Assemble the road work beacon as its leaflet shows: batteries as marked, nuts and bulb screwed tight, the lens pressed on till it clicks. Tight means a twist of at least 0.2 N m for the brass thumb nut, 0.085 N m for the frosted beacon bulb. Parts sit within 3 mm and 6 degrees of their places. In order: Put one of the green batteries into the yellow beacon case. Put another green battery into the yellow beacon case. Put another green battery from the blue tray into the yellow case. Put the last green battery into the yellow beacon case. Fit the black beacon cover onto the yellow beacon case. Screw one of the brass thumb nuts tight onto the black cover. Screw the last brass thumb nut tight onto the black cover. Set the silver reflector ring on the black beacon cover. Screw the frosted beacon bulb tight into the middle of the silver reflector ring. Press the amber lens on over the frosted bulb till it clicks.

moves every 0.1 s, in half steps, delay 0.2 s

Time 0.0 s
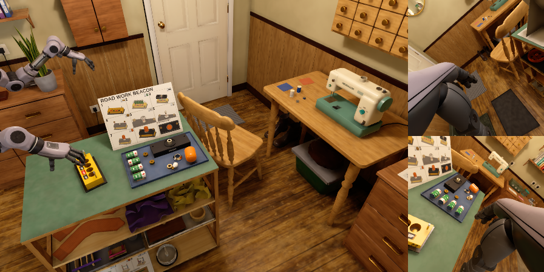C540 R353693446500600500591500542096t515488623i526605624m505606625r484606622l460602603e273646376 L298693655500600500409500458096t515512623i526395624m505394625r484394622l460398603e217681604

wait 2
Rr501490501l500498501
Rr504458494l505476507
Rr505437467l511447495
Rr503450447l512440467
Rr501478458l507462454
Rr500496480l501490466
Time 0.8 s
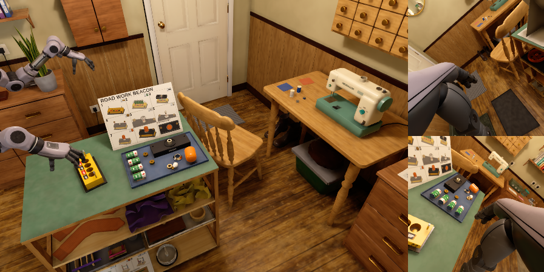C540 R353693446500600500591500542096t515488623i526605624m505606625r489550602l469560606e273646376 L298693655500600500409500458096t515512623i526395624m505394625r484394622l460398603e217681604

Rr500499493l499502485
Rr500500495l500501494
Rr500501496 L500476500
L500438500
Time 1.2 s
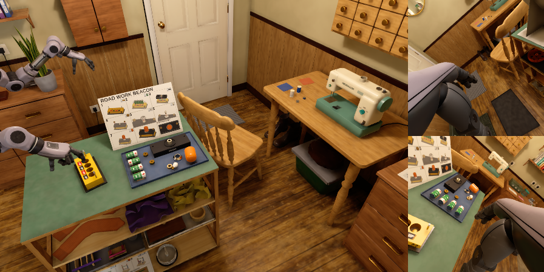C540 R353693446500600500591500542096t515488623i526605624m505606625r489539569l473538562e273646376 L298693655500600500409500458096t515512623i526395624m505394625r484394622l460398603e217681604

Rl500500499 L501408502
L501402502
L500406500
L500406500
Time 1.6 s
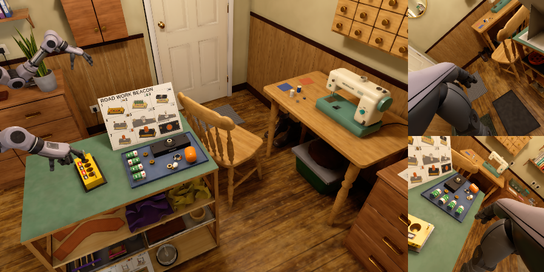C540 R353693446500600500591500542096t515488623i526605624m505606625r489540566l473537560e273646376 L298680655500600500409500458096t515512623i526395624m505394625r484394622l460398603e221675608

L500428500
L502464499
hold
L499502498
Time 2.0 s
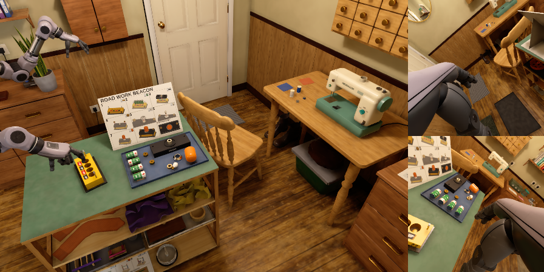C540 R353693446500600500591500542096t515488623i526605624m505606625r489540566l473538560e273646376 L298663655500600500409500458096t515512623i526395624m505394625r484394622l460398603e227669611

hold
B502501498
B506502492
B513504484
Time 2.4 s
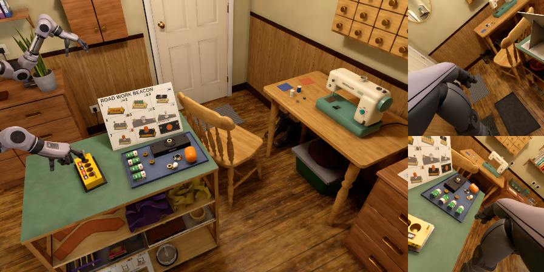C540 R353693446500600500591500542096t515488623i526605624m505606625r489540566l473538560e273646376 L298663654500600500409500459096t515512623i526395624m505394625r484394622l460398603e227669611

B521506476
B528508468
B534509461
B540511453
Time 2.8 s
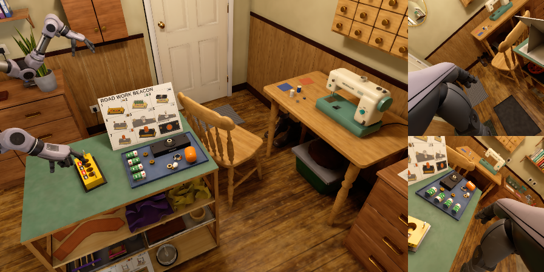C540 R355693442500600500593500536096t515488623i526605624m505606625r489540566l473538560e272646377 L314663654500600500407500464096t515512623i526395624m505394625r484394622l460398603e240669615

B546512447
B550513441
B556514434
B560515430
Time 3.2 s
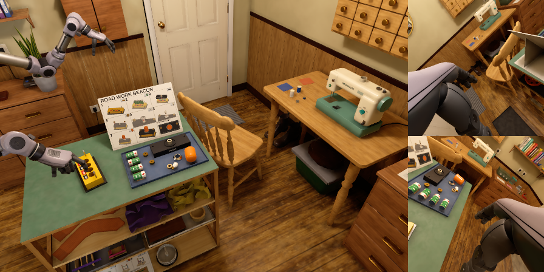C540 R360693432500600500598500521096t515488623i526605624m505606625r489540566l473538560e268646381 L352663648500600500402500479096t515512623i526395624m505394625r484394622l460398603e273669621

B564516427
B567517422
B570517419
B572517416
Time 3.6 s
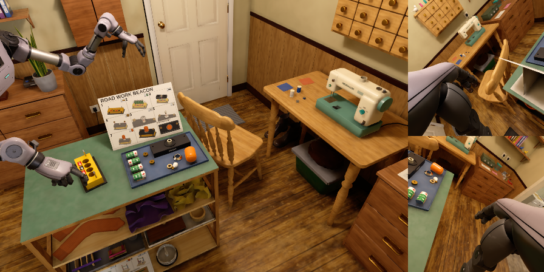C540 R366693418500600500600500500096t515488623i526605624m505606625r489540566l473538560e264646386 L403663630500600500400500500096t515512623i526395624m505394625r484394622l460398603e320669620

B574517414
B575517413
B574517414
B572517417
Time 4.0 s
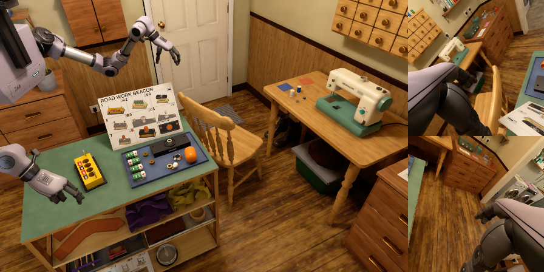C540 R367693399500600500597500475096t515488623i526605624m505606625r489540566l473538560e261646394 L455663596500600500403500525096t515512623i526395624m505394625r484394622l460398603e373669607

B571517417
B569516419
B568516421
B563515427
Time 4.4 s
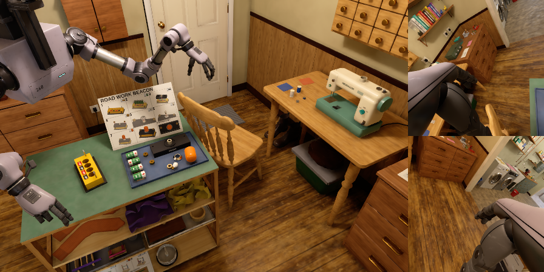C540 R364693382500600500588500453096t515488623i526605624m505606625r489540566l473538560e260646402 L497663551500600500412500547096t515512623i526395624m505394625r484394622l460398603e419669582

B560515431
B554514436
B550513441
B543512449
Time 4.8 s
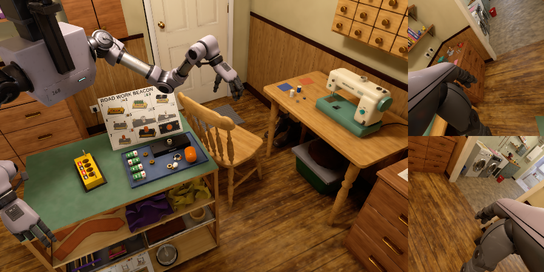C540 R359693367500600500577500436096t515488623i526605624m505606625r489540566l473538560e260646409 L523663507500600500423500564096t515512623i526395624m505394625r484394622l460398603e453669552

B538511456
B532509463
B526507470
B518505478
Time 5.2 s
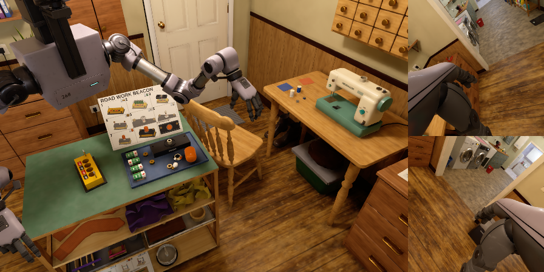C540 R353693359500600500568500426096t515488623i526605624m505606625r489540566l473538560e262646413 L535663475500600500432500574096t515512623i526395624m505394625r484394622l460398603e471669530

B511504486
hold
B501504495
B499509490
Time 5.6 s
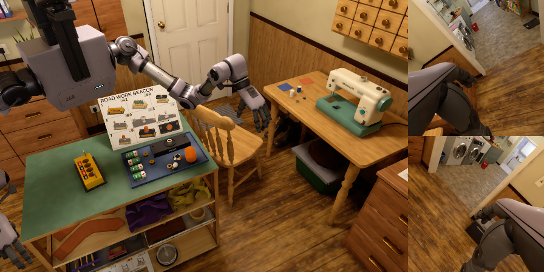C540 R351693356500600500564500423096t515488623i526605624m505606625r489540566l473538560e262646414 L538663464500600500436500577096t515512623i526395624m505394625r484394622l460398603e477669522

B499517481
B500525472
B500532464
B500538457
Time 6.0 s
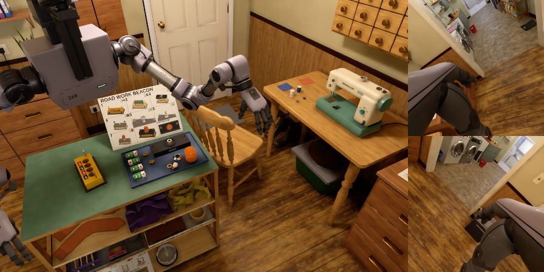C540 R348693361500600500560500420096t515488623i526605624m505606625r489540566l473538560e262646424 L539663460500600500440500580096t515512623i526395624m505394625r484394622l460398603e482669520

B500544450
B500549444
B501555437
B501560432
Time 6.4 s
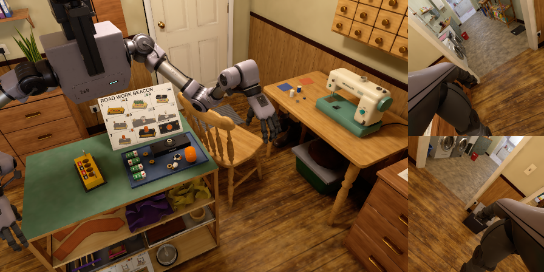C540 R341693376500600500549500413096t515488623i526605624m505606625r489540566l473538560e265646449 L544663446500600500451500587096t515512623i526395624m505394625r484394622l460398603e496669514

B501564427
B502569422
B502571419
B502574416
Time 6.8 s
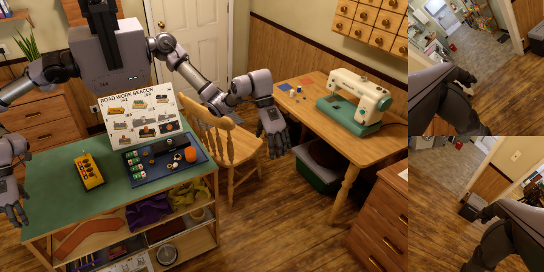C540 R335693398500600500530500405096t515488623i526605624m505606625r489540566l473538560e275646486 L548663426500600500470500596096t515512623i526395624m505394625r484394622l460398603e515669502

B502576413
B502574415
B503576412
B503575415
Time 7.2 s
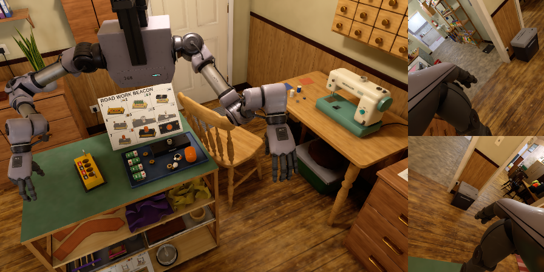C540 R333693426500600500505500400096t515488623i526605624m505606625r489540566l473538560e298646526 L547663400500600500495500600096t515512623i526395624m505394625r484394622l460398603e534669482

B503574415
B502572418
B502570420
B501567424
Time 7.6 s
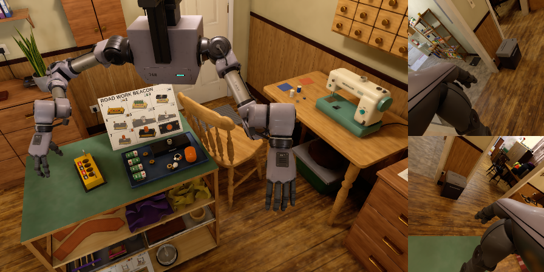C540 R339693453500600500481500402096t515488623i526605624m505606625r489540566l473538560e328646559 L540663376500600500519500598096t515512623i526395624m505394625r484394622l460398603e547669459

B501563428
B501557435
B501552440
B500548445
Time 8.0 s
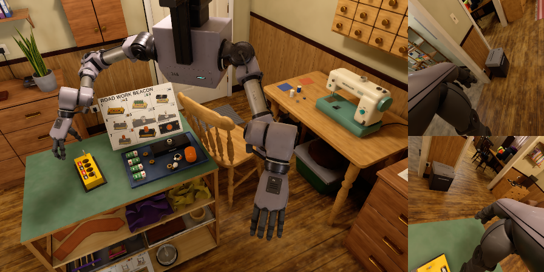C540 R349693475500600500461500408096t515488623i526605624m505606625r489540566l473538560e360646580 L530663357500600500539500592096t515512623i526395624m505394625r484394622l460398603e553669437

B499541453
B499535461
B500529467
B500521476
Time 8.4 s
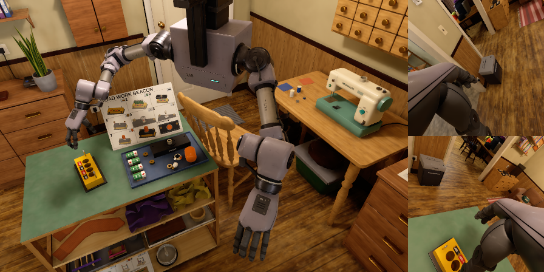C540 R358693488500600500448500415096t515488623i526605624m505606625r489540566l473538560e385646591 L520663346500600500552500585096t515512623i526395624m505394625r484394622l460398603e555669422

B500514483
B499507491
hold
hold
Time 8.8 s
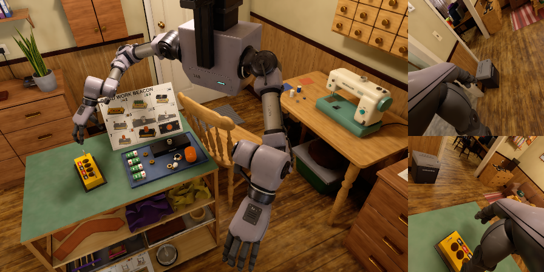C540 R362693492500600500443500418096t515488623i526605624m505606625r489540566l473538560e394646594 L516663342500600500557500582096t515512623i526395624m505394625r484394622l460398603e555669416

hold
hold
hold
R497516505501496496500t500501500i500499500m500499500
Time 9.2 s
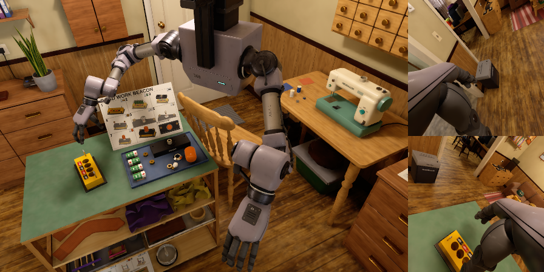C540 R362693493500600500444500417096t515488623i526605624m505606625r489540566l473538560e394646594 L516663342500600500557500582096t515512623i526395624m505394625r484394622l460398603e555669416

R496534509502492493500t500504501i500496501m500496500
R495542512502488491500t500504501i500496501m500495500
R498544509501488489500t500508502i500496501m500498500
R501542510501488489500t500520503i499490502m500493501r500500498l500500498
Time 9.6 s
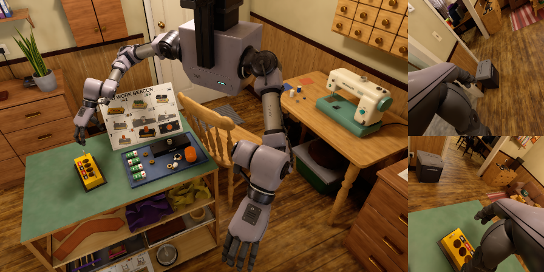C540 R362699494504600501448503415096t515491624i526602625m505603625r489540566l473538560e395648594 L516663342500600500557500582096t515512623i526395624m505394625r484394622l460398603e555669416

R506544507501486489500t500504500i500497500m500497500r500500501l500501500
R508544506503484489500t500500499i500498499m500496500r500500501l500500501
R511544503503484487500t500496499i500500499m500496500r500500501l500500501
R515544502500484485500t500501500i500497500
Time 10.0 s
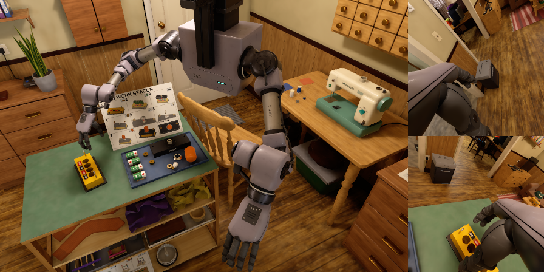C540 R363708496512599503457508410082t515500625i525596626m505598626r489540566l473538559e398656592 L516663342500600500557500582096t515512623i526395624m505394625r484394622l460398603e555669416

R517544502500484485500t500503500i500495500m500496500
R520544499500482485500m500496500
R523544494500480484500i500496500m500496500
R525542491499480482500t500502500i500496500m500495500
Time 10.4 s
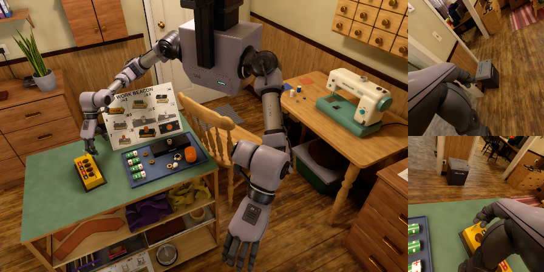C540 R367717496522597506470513405075t515502625i525591626m505593626r489540566l473538560e402666588 L516663342500600500557500582096t515512623i526395624m505394625r484394622l460398603e555669416

R529542490497478482500t500503500i500496500m500495500
R530540490497478482500i500496500m500495500
R532538488497478482500t500504500i500496500m500495500
R533536483497476482500t500506500i500496500m500495500
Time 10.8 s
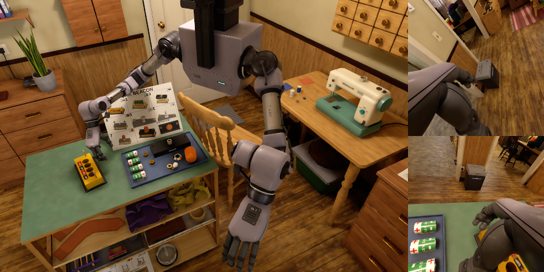C540 R373726495533594509487514402067t515504625i524587626m505587626r489540566l473538560e406675580 L516663342500600500557500582096t515512623i526395624m505394625r484394622l460398603e555669416

R535536483495476481500t500509500i500496500m500495500
R538536480495476481500t500508500i500496500m500495500
R540534477493476481500t500503500i500495500m500494500
R543532474492474479500t500503500i500495500
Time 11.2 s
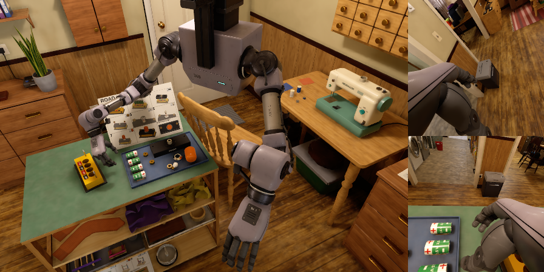C540 R381734491544589513506511401053t515513625i524582626m505581626r489540566l473538560e410683569 L516663342500600500557500582096t515512623i526395624m505394625r484394622l460398603e555669416

R543530474491474480500t500503500i500495500m500496500
R544528472491474480500i500496500
R546526471491472480500t500504500i500497500m500498500
R550524468489472480500t500507499i500496500m500495499r500500499l500500499
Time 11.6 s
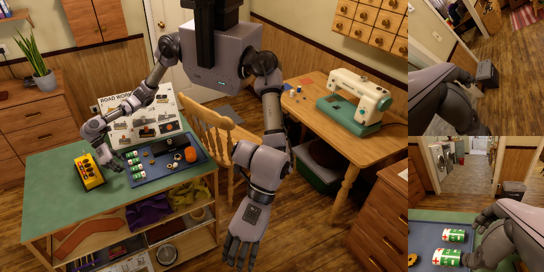C540 R390740486554583516525502403044t515516625i523576626m505575626r489540566l473538560e414689556 L516663342500600500557500582096t515512623i526395624m505394625r484394622l460398603e555669416

R546522469489476482500t500501500i500499500m500499500r500500499l500499500
R530516482493484487500t500501500r500500501l500500501
Rm500502500r500500501l500500501
R498500501
